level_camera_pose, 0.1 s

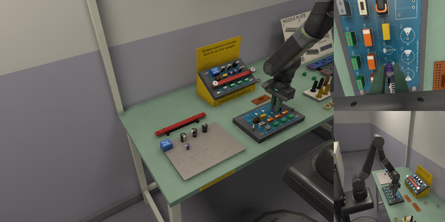R 436 648 810, 0 100 0, -47 0 88, 14. Base. Camera 693, -5 61 79, 100 8 0
R609662452500600500453500588014 B500500500

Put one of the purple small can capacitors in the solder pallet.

R609663452500600500453500588000
